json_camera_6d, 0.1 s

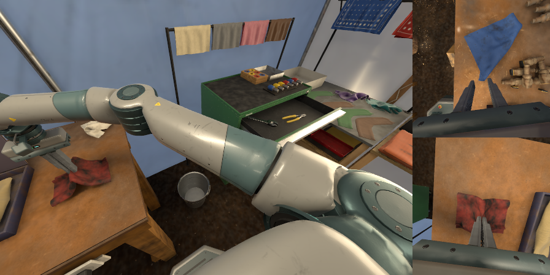R -502 117 530, -1 70 72, -85 37 -37, 3. L -848 348 235, -13 75 65, -64 -56 52, 38. Base. Head -30 45. Camera 587, 0 -71 -71
{"right": {"position": [-0.502, 0.117, 0.530], "rotation": [0.521, 0.616, -0.590, -0.853, 0.368, -0.370], "gripper": 0.003}, "left": {"position": [-0.848, 0.348, 0.235], "rotation": [-0.754, 0.353, -0.554, -0.645, -0.558, 0.522], "gripper": 0.038}, "base": [0.000, 0.000, 0.000], "head": [-0.523, 0.784]}

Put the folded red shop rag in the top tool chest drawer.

{"right": {"position": [-0.498, 0.092, 0.505], "rotation": [0.521, 0.615, -0.591, -0.853, 0.369, -0.369], "gripper": 0.000}, "left": {"position": [-0.848, 0.348, 0.236], "rotation": [-0.754, 0.353, -0.554, -0.645, -0.558, 0.522], "gripper": 0.038}, "base": [0.000, 0.000, 0.000], "head": [-0.522, 0.784]}
